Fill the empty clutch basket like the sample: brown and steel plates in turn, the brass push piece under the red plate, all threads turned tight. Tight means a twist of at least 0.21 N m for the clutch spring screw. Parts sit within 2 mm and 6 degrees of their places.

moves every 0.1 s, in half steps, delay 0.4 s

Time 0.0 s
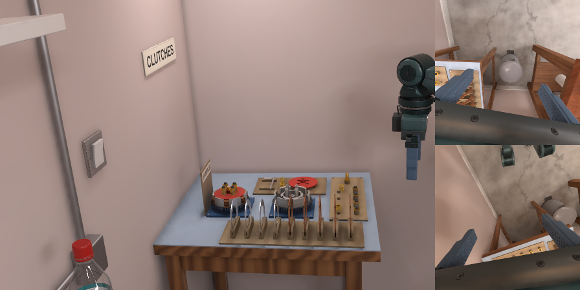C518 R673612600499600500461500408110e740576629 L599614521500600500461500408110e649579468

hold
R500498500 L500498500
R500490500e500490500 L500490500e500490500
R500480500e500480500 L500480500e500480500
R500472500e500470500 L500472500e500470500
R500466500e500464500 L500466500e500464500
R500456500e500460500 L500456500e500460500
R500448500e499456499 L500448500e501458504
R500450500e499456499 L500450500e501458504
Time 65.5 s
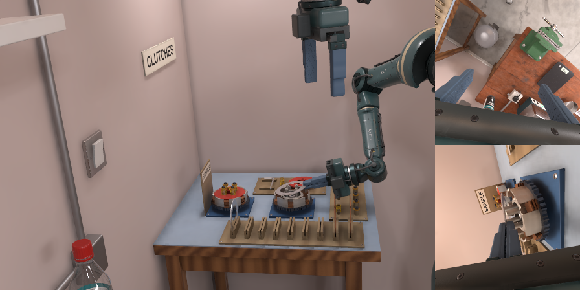C518 R551664626405522521521598496001e612597664 L541551465500600500519500402110e612516448

hold
R509500498
R516498497
R519498497
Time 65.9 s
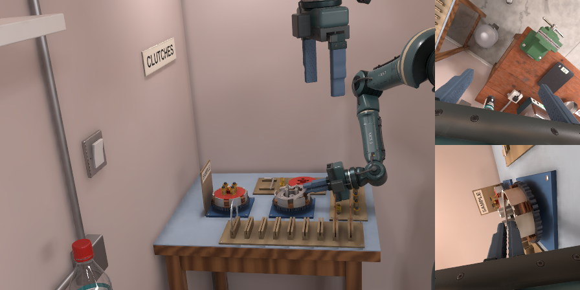C518 R551666627405522521521598496005e612598663 L541551465500600500519500402110e612516448

R514500498
R509502498
hold
hold
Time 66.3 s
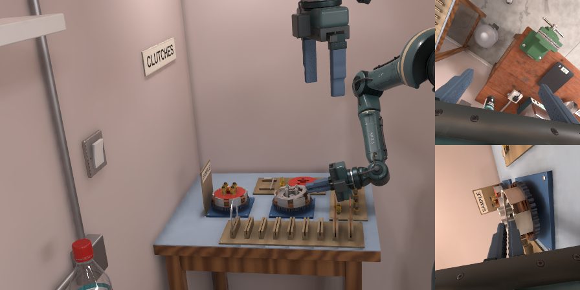C518 R554666626405522521522598496005e612598663 L541551465500600500519500402110e612516448

hold
R503486497498500491500
R506474489495500480516
R514480477492500464500
R519494467490500450500
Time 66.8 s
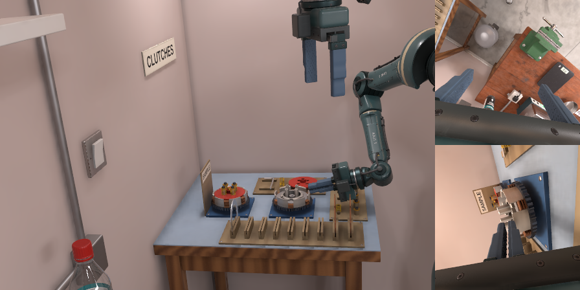C518 R555666626405522521522598496005e612598663 L541551465500600500519500402110e612516448

R522498461489500443500
R525494459487500441500
R528492456487500441500
R528488453487500441500
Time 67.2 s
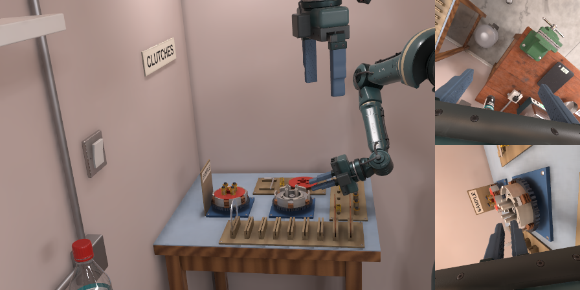C518 R558662621414546520545589491021e614589667 L541551465500600500519500402110e612516448

R525484450487500441500
R524482443487500441500
R522476432486500440500e445514475
R519472423489500443500e428526463
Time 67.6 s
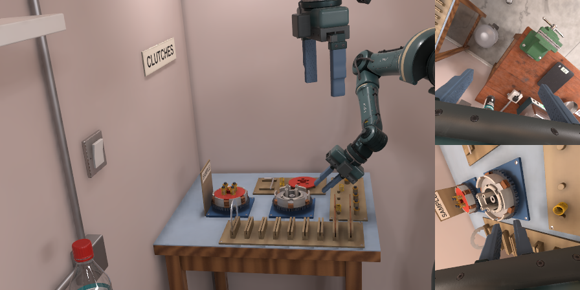C518 R563660611442580514578560483021e613582668 L541551465500600500519499402110e612516448

R507474415490500453500
R500480414492500464500
R493490430497500479500
R492500453499500490500
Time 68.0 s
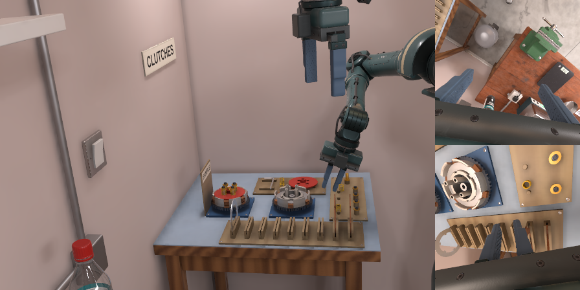C518 R566655599476597505595525479021e602585663 L541551465500600499519499402110e612516448

R494502478
R497500494
hold
hold
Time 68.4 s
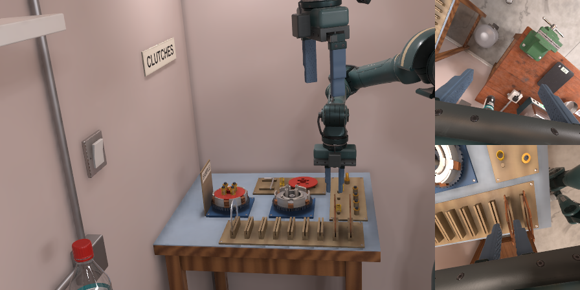C518 R566652582498600501598502479021e589593653 L541551465500600500519499402110e612516448

R500514500
R500526500
R501526499
R503522500
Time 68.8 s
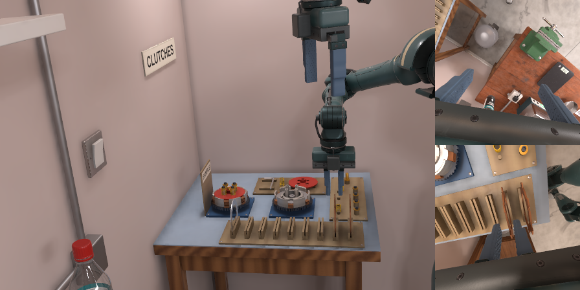C518 R565652581499600501598501479021e588593652 L541551465500600500519500402110e612516448

R500514500
R499506499499500499479
R500502500
hold
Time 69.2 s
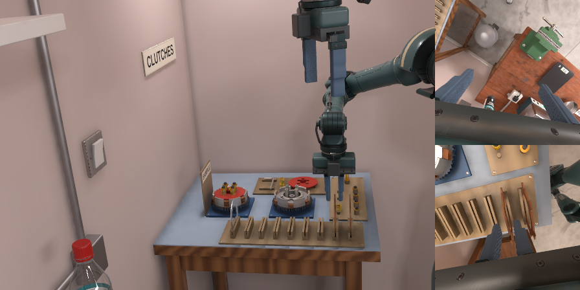C518 R566658581499600501598501479021e588595651 L541551465500600500519500402110e612516448

hold
R500496500
R500474500
R496452504501500504500
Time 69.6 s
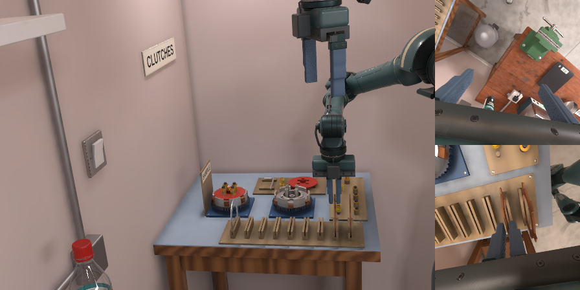C518 R566658581500600500598500479002e589595651 L541551465500600500519500402110e612516448

R471452518505500520500
R443464538508500539500
R431482552510500550500
R431494560512500554500
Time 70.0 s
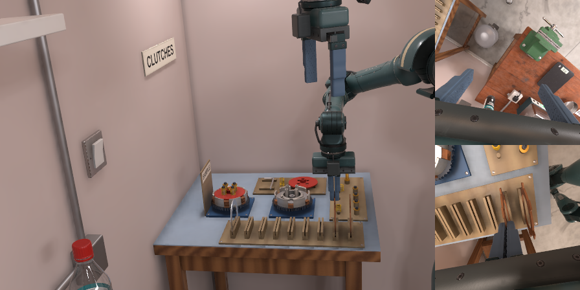C518 R565653581499600500598501479002e588593652 L541551465500600500519500402110e612516448

R437502565511500557500
R449508565513500559500
R461512567513500559500
R475516571513500559500
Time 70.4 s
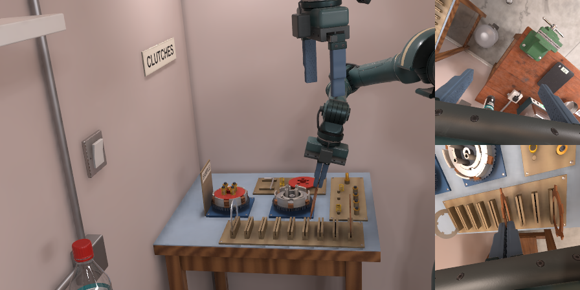C518 R552648592465593508591536480001e594589658 L541551465500600500519500402110e612516448

R493522576513500559500
R510524577513500559500
R526520571510500553500
R537516561509498546500
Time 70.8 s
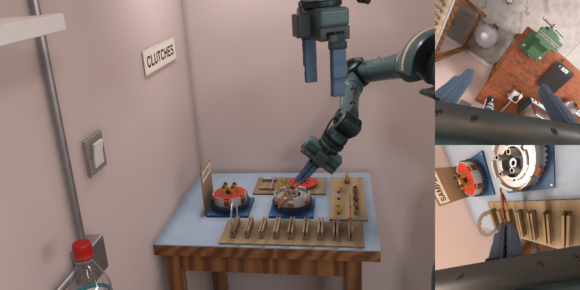C518 R543650607429568516567573486001e605587664 L541551465500600500519500402110e612516448

R533510546507498534500
R523506528503500521500
R512502513
R504500504503500503500
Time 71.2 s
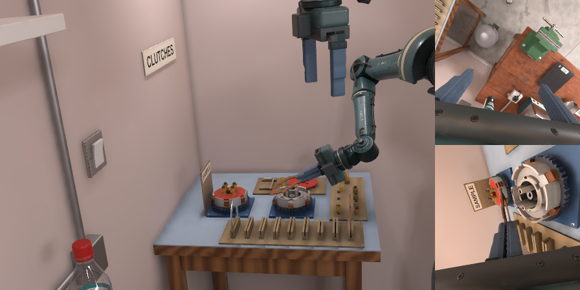C518 R549656624407532520531595494001e612588667 L541551465500600500519500402110e612516448

hold
R499500499500500500500
R497502500
R497516500500502503500
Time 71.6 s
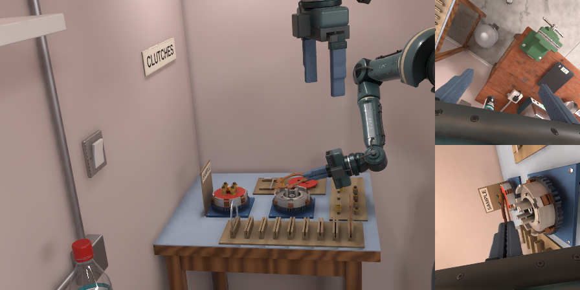C518 R552656626405525520525597496001e614589667 L541551465500600500519500402110e612516448

R499532501501502507500e485530487
R500534500
R499528499
R500524500
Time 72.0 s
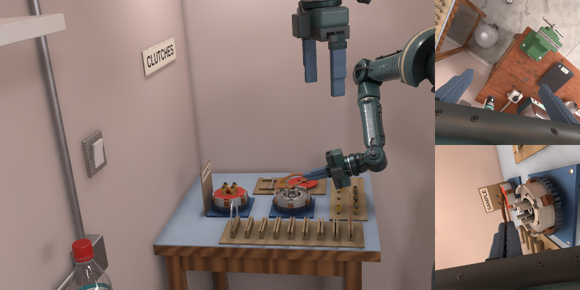C518 R551658626405524521524597496001e613591666 L541551465500600500519500402110e612516448

R500520500500500500510
R500512500500500500507
hold
hold
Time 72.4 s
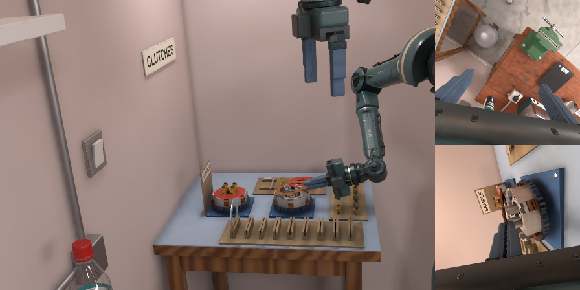C518 R551665627405522521522598496001e611596664 L541551465500600500519500402110e612516448

R503500500500500497500
R514500498498500486500
R526498496494498473510
R516498497491498457500
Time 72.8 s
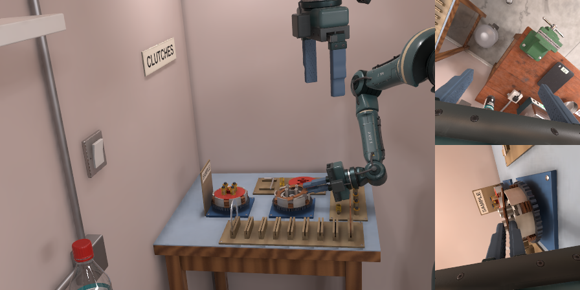C518 R551666627405522521522598496007e611597663 L541551465500600500519500402110e612516448

R503500500490500444500
R497500500489500443500
R499504499488500451500
R501516499493500471500
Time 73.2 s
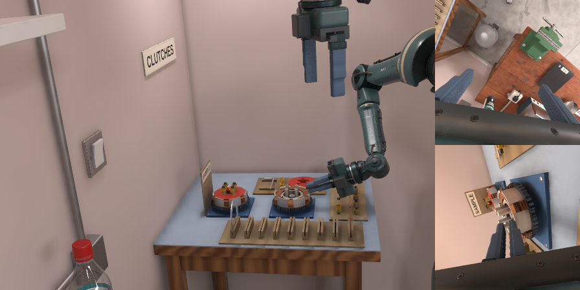C518 R555666626411541520541591492017e613589666 L541551465500600500519500402110e612516448

R501528499
R501526501
R501514501
R506506500
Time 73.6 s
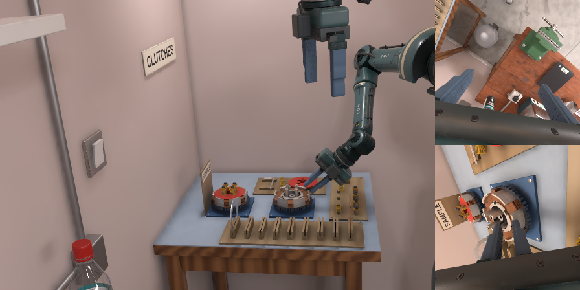C518 R554667626430570515568572486017e615579669 L541551465500600500519500402110e612516448

R509502498
R510498496
R509494498
R506494500
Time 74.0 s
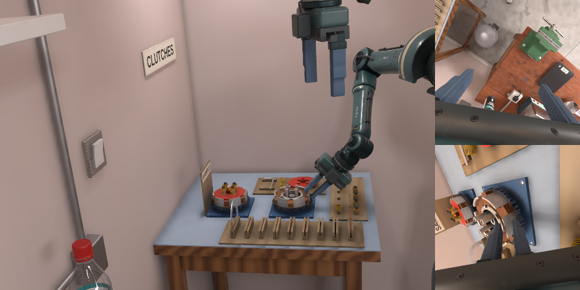C518 R555671626430570515569571486017e614582668 L541551465500600500519500402110e612516448

hold
hold
hold
R500480500
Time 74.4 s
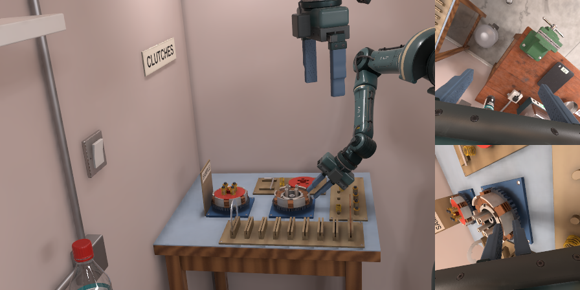C518 R557670625430570515569571486017e614581669 L541551465500600500519500402110e612516448

R496460498500500497500
R471458483498500486500
R444466468496500474503
R423474457493500469500
R412480453492500464500
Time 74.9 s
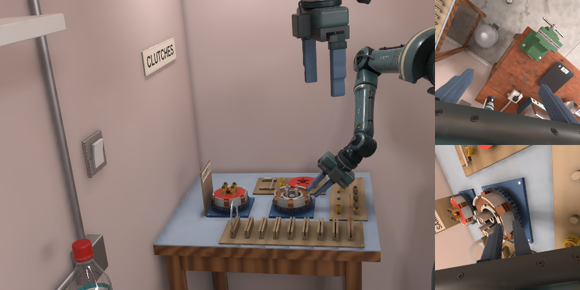C518 R557667625430570516569571486017e616578669 L541551465500600500519500402110e612516448

R409484450492500464500
R406486450492500464500e412534450
R406488453492500464500e404526439
R406488456493500466500
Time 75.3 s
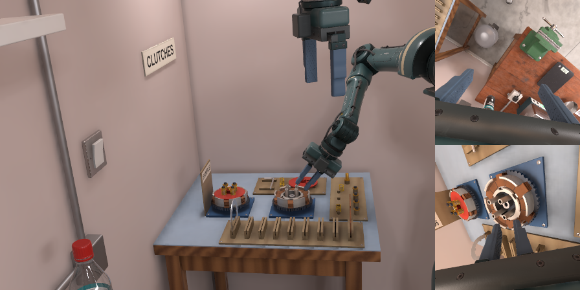C518 R540659617448584512583554483020e608582666 L541551465500600500519499402110e612516448

R406490456492500467500
R406490456493500469500
R413490460494500473500
R425492468495502477500
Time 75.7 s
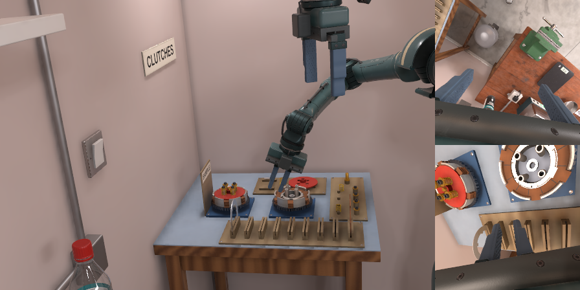C518 R519656607472596507594529480020e588588654 L541551465500600500519499402110e612516449

R443494479497502481500
R461496487498500489500
R482500495500500494500
hold
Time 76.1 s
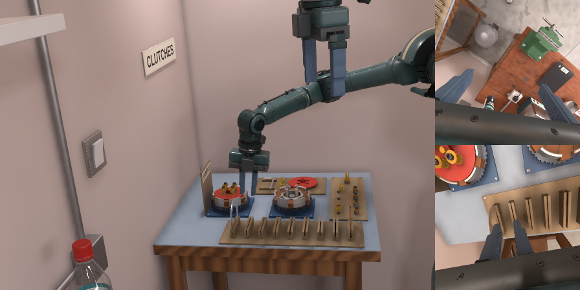C518 R501654598493600501597507479020e570591632 L541551465500600500519499402110e612516449

R498500504
hold
R499502501
R500514500
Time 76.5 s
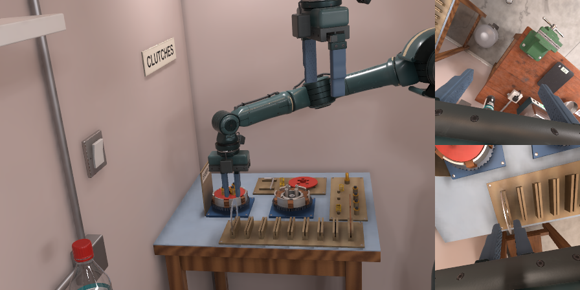C518 R496653596500600500598500479020e565590622 L541551465500600500519499402110e612516449

R500526500
R500528500
R500524500
R500514500
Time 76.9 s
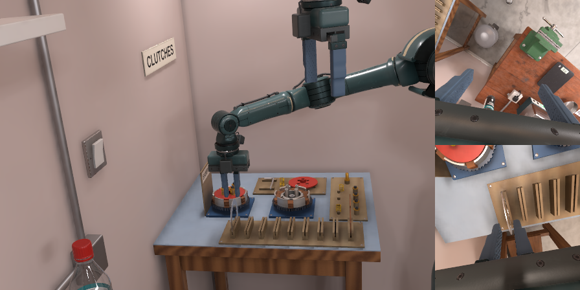C518 R495654596499600500598501479020e565591622 L541551465500600500519500402110e612516449

R499508501500500503479
hold
R501500501500500500500
hold
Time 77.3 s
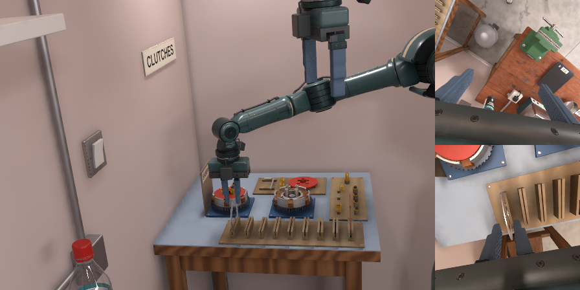C518 R495659596499600500598501479020e566593621 L541551465500600500519500402110e612516449

R500496500
R500478500
R501456501
R514454509502500511500
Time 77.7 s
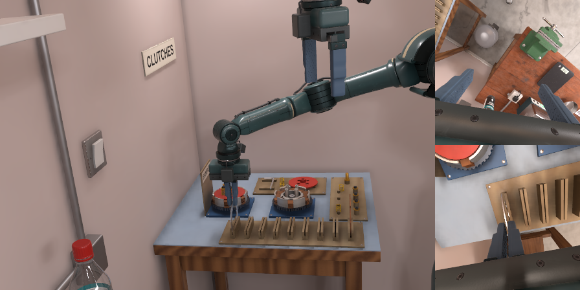C518 R495659596499600500598501479001e566593621 L541551465500600500519500402110e612516449

R530468518506500524500
R541482527507500531500e552488596
R551490532507500537500
R562496536508500541500
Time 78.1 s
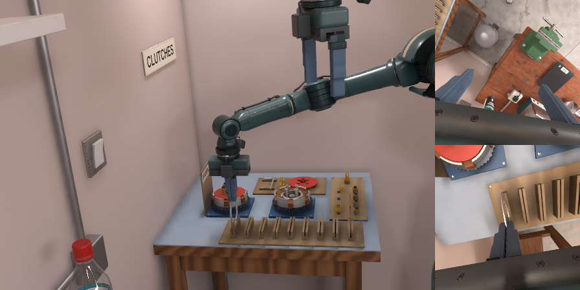C518 R496653596497600501598503479001e567590627 L541551465500600500519500402110e612516449

R573502539510500547500
R581506542510498553500
R586510544512498554500
R583510541510500553500
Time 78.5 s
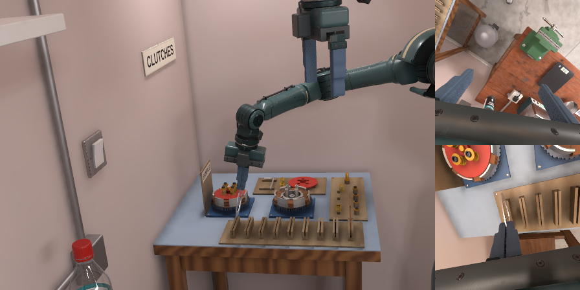C518 R507650604468594508592533480001e582588648 L541551465500600500519500402110e612516449

R579512539509500551500
R576512539509498549500
R574512540510500547500
R572510537510500547500
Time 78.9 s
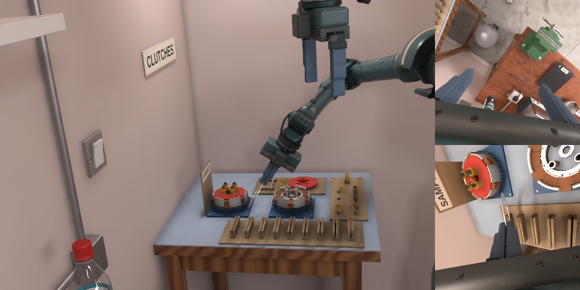C518 R523652613437577515575564484001e602585663 L541551465500600500519500402110e612516449

R566508534509500546500
R553506525507498537500
R536502516504498526500
R518500508502500514500
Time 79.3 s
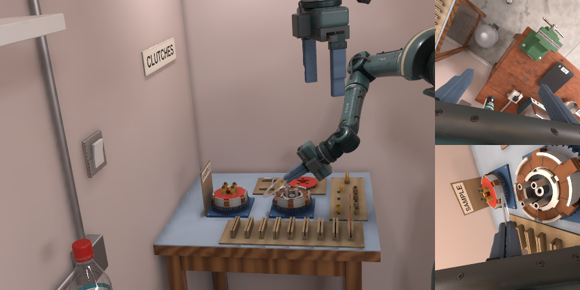C518 R543655622413545520544589491001e612585667 L541551465500600500519500402110e612516449

hold
hold
hold
hold
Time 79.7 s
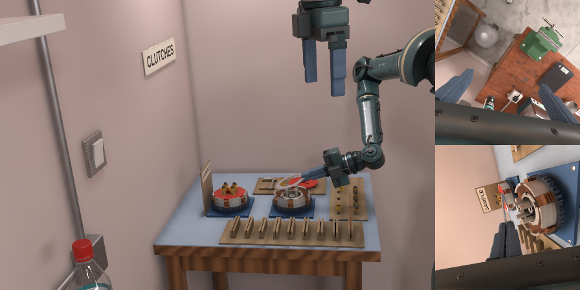C518 R552656626405526520525597495001e613589667 L541551465500600500519500402110e612516449

hold
hold
R499500501
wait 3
R499516499501500504500
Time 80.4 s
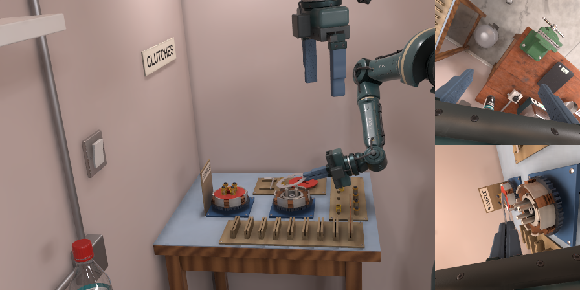C518 R551656627405525520525597495001e613589667 L541551465500600500519500402110e612516449

R499534499503502506500
R499536499501502504500
R500528500500500503500e488522487
R500524500
R500520500500500500510
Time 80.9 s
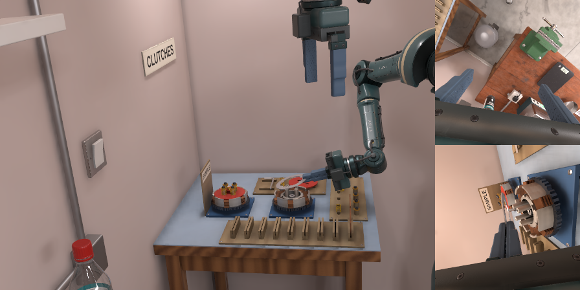C518 R551660626405523521523597496001e612593665 L541551465500600500519500402110e612516449

R500512500500500500507
hold
R500500500
R503500500
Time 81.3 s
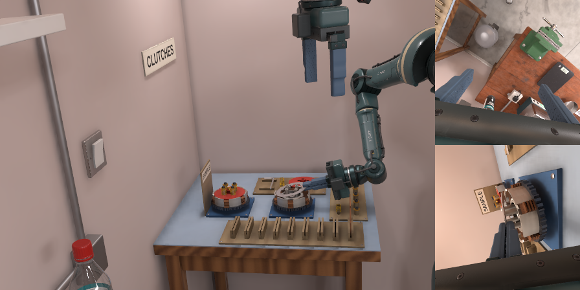C518 R551665626405522521521598496003e610597663 L541551465500600500518500402110e612516448

R509500498
R516500497
R519500497
R517500498
R510500499
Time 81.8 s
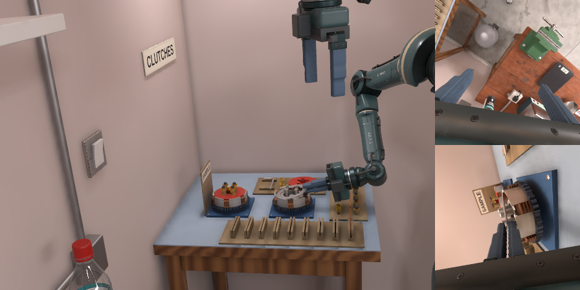C518 R551666626405522521521598496005e611597663 L541551465500600500519500402110e612516448

hold
hold
R499484493499500493500
R498470486497500484516
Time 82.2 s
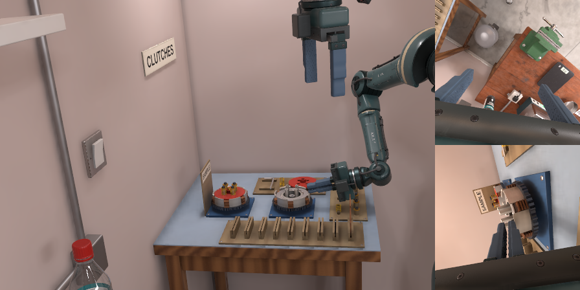C518 R555666626405522521521598496005e611598663 L541551465500600500519500402110e612516448

R497470473493500469500
R499482457491500451500
R503484446490500444500
R510484442487500444500
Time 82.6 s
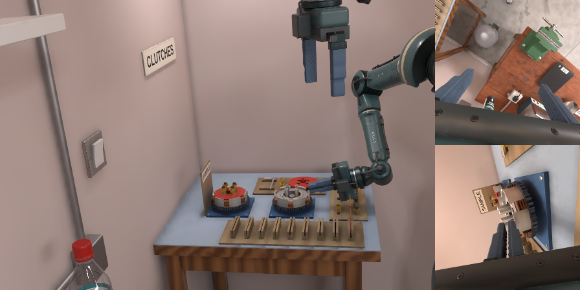C518 R555663624406527521527596495006e612594665 L541551465500600500519500402110e612516448

R516484443487500444500
R520482439489500443500
R527480435489500443500
R535476431486500443500
